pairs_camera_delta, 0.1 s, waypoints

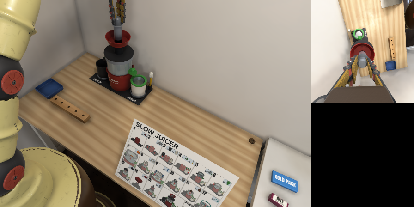R -172 -386 896, -9 62 78, -67 54 -51, 29. Base. Camera 904, 9 -62 -78

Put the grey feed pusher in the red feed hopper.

position x=-1 y=+9 z=+11 rotation rx=-0.6 ry=-0.2 rz=-0.2 grip=-8
